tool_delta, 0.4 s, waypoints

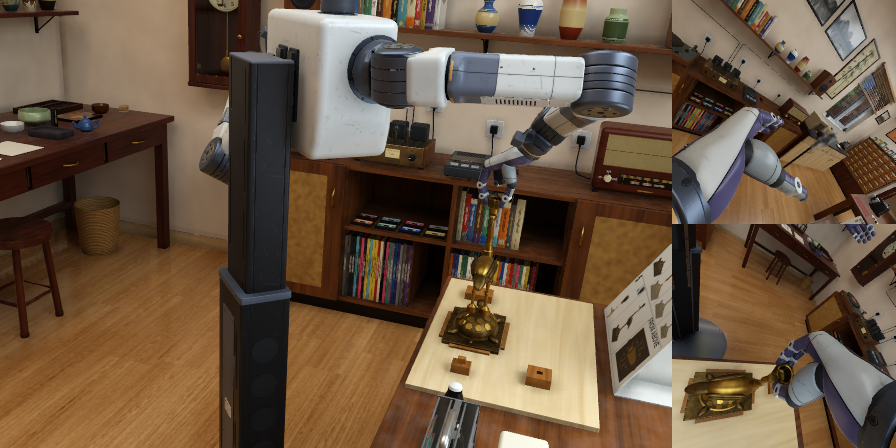R 391 451 1475, 0 100 -1, -69 1 72, 23, tips 15 28 124, 24 65 125, 6 67 125, -10 43 56, -22 42 51. L -10 249 1954, 97 14 -19, -20 4 -98, 96, tips 15 12 123, 21 -106 124, 4 -106 125, -13 -107 122, -28 -104 102. Base. Camera 782, 2 34 94, 100 -6 0

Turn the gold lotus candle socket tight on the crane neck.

R500501500500499559485t502519494i498491497m500490496r500501500l501499500 L499500500
